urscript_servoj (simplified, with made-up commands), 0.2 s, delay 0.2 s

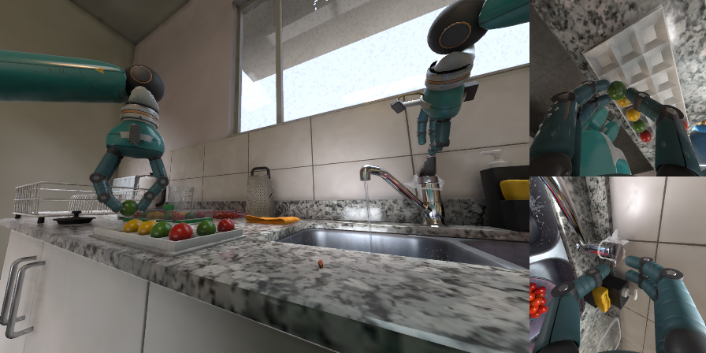R joints 137 59 -81 90 62 -73 68, 718 -111 372, 82 0 -57, 57 -1 82, 21, tips 0 -20 145, 12 19 147, -12 19 147. L joints 143 125 -92 128 -69 104 3, 329 410 230, 0 0 -100, 85 -53 0, 20, tips 0 19 145, 12 -19 146, -12 -17 146. Torso joints 350. Base. Head 29 -9. Camera 165 41 227, 86 48 15, 49 -87 0
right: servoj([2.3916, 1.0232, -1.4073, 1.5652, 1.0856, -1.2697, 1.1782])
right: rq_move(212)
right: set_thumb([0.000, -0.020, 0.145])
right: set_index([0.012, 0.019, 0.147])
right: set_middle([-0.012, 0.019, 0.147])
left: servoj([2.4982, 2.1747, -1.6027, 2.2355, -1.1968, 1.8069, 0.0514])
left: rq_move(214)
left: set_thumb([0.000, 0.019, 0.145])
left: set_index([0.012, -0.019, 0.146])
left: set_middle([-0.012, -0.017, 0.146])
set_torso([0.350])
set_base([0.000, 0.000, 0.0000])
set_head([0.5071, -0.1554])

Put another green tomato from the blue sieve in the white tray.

right: rq_move(211)
right: set_index([0.012, 0.018, 0.146])
right: set_middle([-0.012, 0.018, 0.146])
left: servoj([2.4811, 2.1862, -1.6157, 2.2467, -1.2145, 1.7841, 0.0422])
left: rq_move(244)
left: set_thumb([0.000, 0.013, 0.143])
left: set_index([0.012, -0.013, 0.144])
left: set_middle([-0.012, -0.014, 0.145])
set_base([0.000, 0.000, 0.0001])
